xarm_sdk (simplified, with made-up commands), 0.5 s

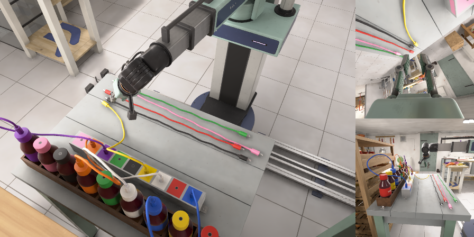R 657 -203 950, -11 -55 -83, 76 -58 29, 27. Base. Camera 1108 287 1666, -52 -29 -80, -48 88 -1
arm.set_servo_cartesian([657.0, -203.2, 950.3, 160.5, 28.8, 42.7])
arm.set_gripper_position(237)
base.move(0.0, 0.0, 0.0)

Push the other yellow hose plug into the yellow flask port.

arm.set_servo_cartesian([623.8, -312.5, 898.5, 177.2, 53.4, 74.8])
base.move(0.0, 0.1, 0.0)
